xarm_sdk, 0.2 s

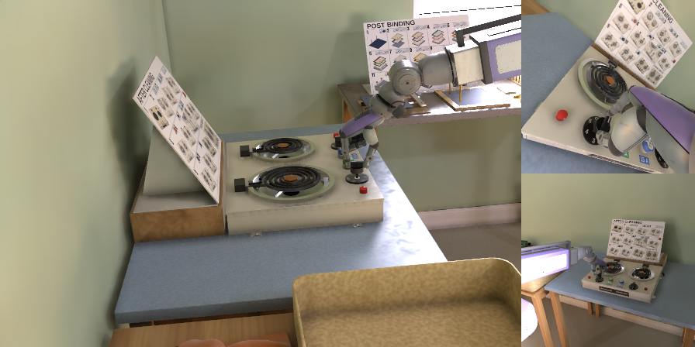R 669 7 105, -1 0 -100, 100 -9 -1, 7, tips 15 28 122, 15 68 123, 7 32 70, -8 28 64, -17 31 57. Base. Camera 737 1355 662, 11 -91 -39, -99 -9 -8
arm.set_servo_cartesian([668.9, 7.0, 104.8, -179.7, -0.2, 85.0])
arm.set_gripper_position(66)
arm.move_thumb(15.5, 27.5, 121.7)
arm.move_index(15.1, 67.5, 122.7)
arm.move_middle(7.0, 32.0, 70.0)
arm.move_ring(-7.9, 28.4, 64.5)
arm.move_little(-17.2, 31.2, 56.6)
base.move(0.0, 0.0, 0.0)

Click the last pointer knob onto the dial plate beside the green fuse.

arm.set_servo_cartesian([669.4, 6.4, 103.0, -180.0, -0.5, 92.0])
arm.set_gripper_position(0)
arm.move_thumb(20.1, 66.7, 100.2)
arm.move_index(23.9, 23.0, 102.0)
arm.move_middle(6.9, 31.9, 69.8)
arm.move_ring(-8.0, 28.4, 63.2)
arm.move_little(-16.7, 31.3, 57.3)
